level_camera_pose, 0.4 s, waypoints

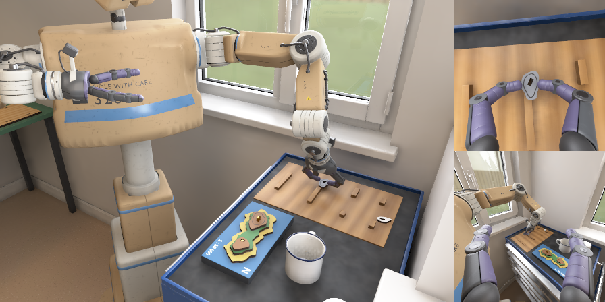R -204 255 763, 97 7 25, 24 8 -97, 126, tips 0 -74 146, 0 74 147. L 301 629 929, 30 85 42, 81 0 -58, 23, tips 0 21 130, 0 -19 131. Base. Camera 649, 0 49 87, 100 0 0
R449564441597507525524508403126t500500500i500500500 L575657482530585542581500442023t500500500i500500500 B500500500

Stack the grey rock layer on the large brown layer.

L575653482530585542581500442009t500486492i500520489
